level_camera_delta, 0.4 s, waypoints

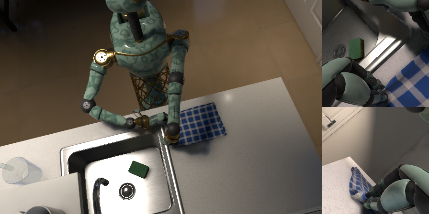R -98 1252 497, 64 76 9, 75 -65 11, 0, tips 13 33 105, 18 43 106, 4 45 106. L -75 1253 385, 45 88 13, 84 -47 25, 0, tips 14 -33 105, 18 -44 106, 5 -42 105. Camera 2182, -10 91 41, 99 11 0

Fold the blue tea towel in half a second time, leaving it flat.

R497503500500500501500t505535480i498477488m500486492 L498503499500501500500t503464480i497525486m499511494
